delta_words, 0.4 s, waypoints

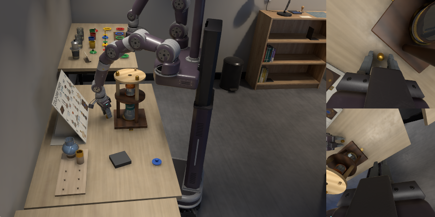R -154 743 1932, 0 100 0, 24 0 97, 13. L -290 1077 1660, 21 97 16, 63 -1 -77, 44. Base. Camera 1103, 3 52 85, 100 -6 0

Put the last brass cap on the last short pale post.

R right 0 L down 8 tipaway 0 close 32 B500500500
